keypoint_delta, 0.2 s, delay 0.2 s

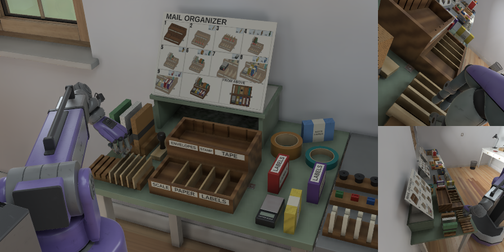R -285 942 1333, 1 100 0, 91 -1 -41, 12, tips 15 34 122, 24 61 123, 6 61 123, -9 32 78, -18 32 70. Base. Camera 1822, -4 54 84, 100 7 0

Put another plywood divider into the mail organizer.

R485522505493500503501500499t500500500i500500500m500500500r499500499l500500500 B500500500
